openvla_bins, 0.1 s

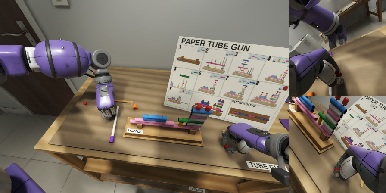R 291 174 399, 0 70 72, -23 -70 68, 1, tips 15 35 125, 16 59 126, 6 44 68, -10 41 61. L -160 75 494, 0 70 72, -23 -70 68, 13, tips 15 -27 124, 15 -67 125, 6 -43 74, -10 -40 66. Base. Head 28 46. Camera 432, 0 -69 -72

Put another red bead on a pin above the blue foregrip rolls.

127 118 119 128 128 128 1 128 128 128 128 128 128 128 128 128 128 128 128 128 128 128 128 128 128 16 128 128 128 128 128 128 128 128 128 128 128 128 128 128 128 128 128
